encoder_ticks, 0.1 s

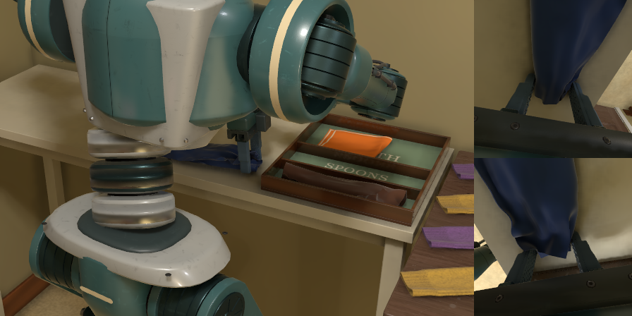R joints 62 2 -91 87 61 -92 -13, 368 57 15, 1 -9 -100, 99 15 0, 49. L joints 81 61 -116 122 66 -69 -14, 329 270 15, -2 8 -100, -99 -15 1, 49. Torso joints 379. Base. Camera -775 -621 719, 75 47 -46, 53 -85 1
2752,2073,1018,3035,2739,999,1896,49,2974,2740,723,3432,2799,1262,1891,49,379,0,0,2048

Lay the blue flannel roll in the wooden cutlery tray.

2752,2073,1018,3035,2739,999,1896,46,2974,2740,723,3432,2799,1262,1891,46,379,0,0,2048
